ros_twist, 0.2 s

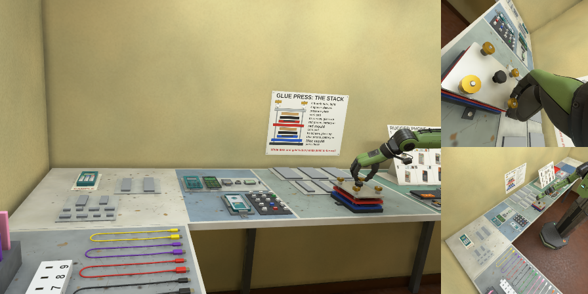R 348 -341 89, 10 -39 -91, 98 20 2, 21, tips 15 28 124, 21 65 126, 4 63 126, -12 60 122. Base. Camera 533 1052 478, 28 -93 -23, -95 -30 7

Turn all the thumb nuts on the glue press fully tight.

twist: {linear: {x: 0.002, y: -0.001, z: -0.002}, angular: {x: 0.07, y: 0.04, z: -0.15}}
gripper: {position: 0.004}
thumb: {thumb_x: 0.008, thumb_y: 0.076, thumb_z: -0.036}
index: {index_x: -0.002, index_y: -0.044, index_z: -0.018}
middle: {middle_x: 0.000, middle_y: -0.022, middle_z: -0.009}
ring: {ring_x: 0.000, ring_y: 0.000, ring_z: 0.000}
cmd_vel: {linear: {x: 0.000, y: 0.000}, angular: {z: 0.00}}
